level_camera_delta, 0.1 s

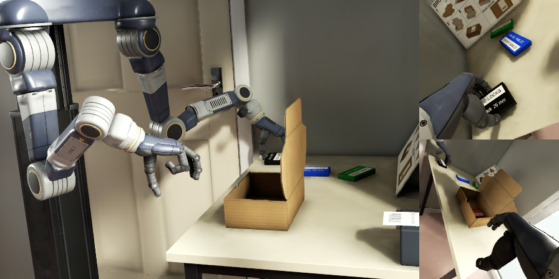R -101 351 1197, 24 97 11, 88 -26 39, 76, tips 15 1 124, 24 93 125, 6 92 125, -10 40 67, -22 39 60. L 190 479 1864, 0 100 0, -96 0 28, 54, tips 15 -10 125, 21 -80 125, 4 -80 125, -13 -79 122, -27 -78 109. Base. Camera 498, -2 21 98, 100 7 0

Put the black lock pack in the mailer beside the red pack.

R500500500500500500501t500500500i500500500m500500500r500500500l500500500 L500500500500500500484t501477497i500511499m500507499r500503500l500501500 B500500500
